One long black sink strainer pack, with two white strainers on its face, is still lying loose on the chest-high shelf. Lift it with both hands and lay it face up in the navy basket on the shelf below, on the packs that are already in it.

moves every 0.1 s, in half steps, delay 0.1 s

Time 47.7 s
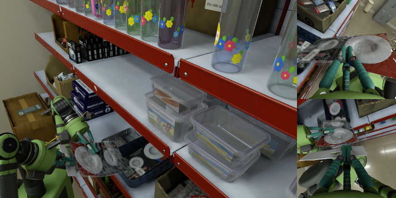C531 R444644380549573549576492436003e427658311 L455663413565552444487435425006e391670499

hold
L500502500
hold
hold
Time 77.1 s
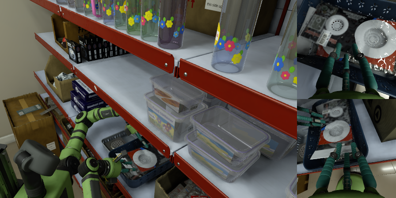C531 R488702430566555552572477434029e467692336 L509711482560571464477472407033e415703519

hold
hold
hold
L500500500
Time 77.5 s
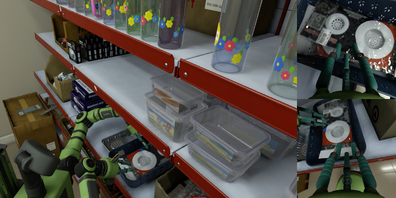C531 R486701429566555552572477434029e466691335 L509712482560572464477472407033e415703519

hold
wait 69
R498496496 L496500506502500506500
R497490492502500498500 L493498511505498508500
R495482486502498496500 L485488515500496504500
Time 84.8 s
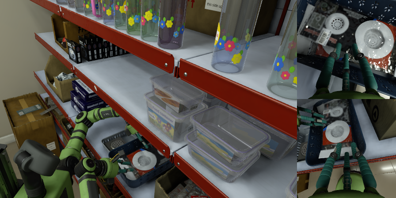C531 R486701429566554552572477434029e466691335 L509712483558573465478473406033e415702519

R495476480504496494500 L479476514494492494500
R496472474504492494500 L471464514487490483500
R498472470506488494500 L463460515480488475500
R501472462508486493500 L451456519476488472500
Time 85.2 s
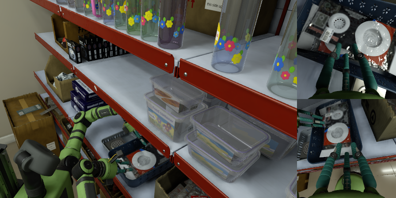C531 R486697425566551555573476436029e466691330 L505707485564568464480469407033e410704520

R505472454507482491500 L436456527470488468500
R506476447507480491500 L415458524466492468500
R504480444507478491500 L395462513464498468500
R502486442510478493500 L380468498464506470500
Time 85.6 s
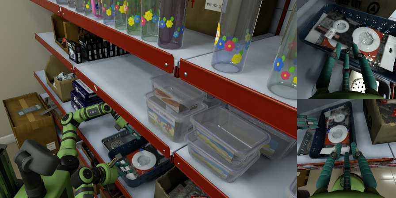C531 R486693418562546564578475443029e465696320 L493701488576549458479458412033e389707517

R500488440510478493500e484546419 L373470487464512470500
R498492450508484493500e483534435 L393478483470512476500
R500496468504490496500 L431486487
R499498486
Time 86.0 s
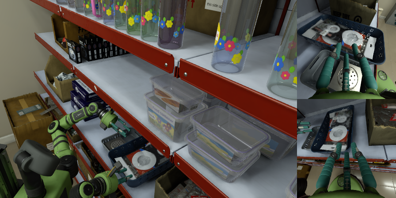C531 R486691410557541571582474449029e463702309 L476697487579530447468447421033e373719512

L490500499
hold
L498500500500502500500
hold
